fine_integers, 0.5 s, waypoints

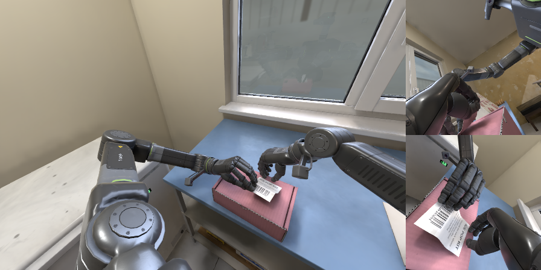R 467 234 96, 3 1 -100, -12 99 0, 12, tips 15 33 125, 21 61 126, 4 60 125, -13 60 122, -27 62 110. L 364 234 132, 24 -91 -34, -12 32 -94, 0, tips 15 -36 124, 20 -47 124, 4 -47 124, -12 -47 121, -27 -49 110. Base. Head 54 29. Camera 120 77 518, 44 71 -55, 80 -59 -12
46691,23374,9572,-1907,31013,77,1235,1455,3298,12488,2125,6109,12572,435,5956,12509,-1259,6034,12191,-2709,6235,10963,36442,23397,13249,-3566,24524,-17198,0,1481,-3603,12441,2024,-4693,12448,386,-4750,12405,-1250,-4691,12121,-2712,-4895,10952,0,0,0,9413,5018

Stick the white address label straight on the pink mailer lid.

46692,23374,9216,-1931,31016,52,1028,1552,3355,12465,2125,5896,12570,437,5976,12518,-1261,6031,12194,-2710,6179,10959,37094,23489,14364,-3450,24097,-17664,27,1673,-4890,12042,1961,-3903,12117,406,-4579,12325,-1226,-4578,12072,-2707,-4890,10951,-12,4,4,9398,5020
